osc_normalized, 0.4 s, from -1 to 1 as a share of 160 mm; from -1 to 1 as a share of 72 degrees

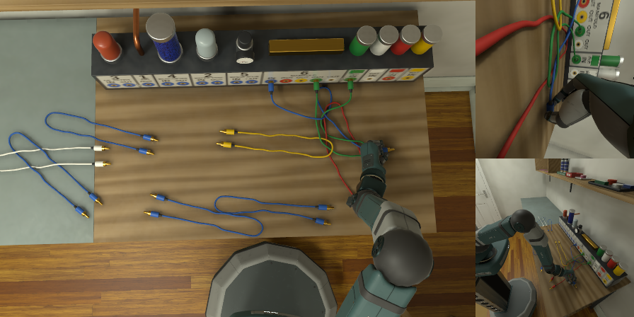R 636 -154 13, 40 -62 -67, 86 50 5, 4, tips 14 33 124, 16 60 125, 7 45 63. Base. Camera 366 235 1276, 13 2 -99, 19 -98 1

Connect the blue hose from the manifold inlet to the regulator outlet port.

[0.015, 0.186, 0.281, -0.061, 0.051, 0.084, 1.00, 0.001, 0.024, -0.009, 0.002, -0.023, -0.012, 0.000, 0.000, 0.000, 0.000, 0.000, 0.000]
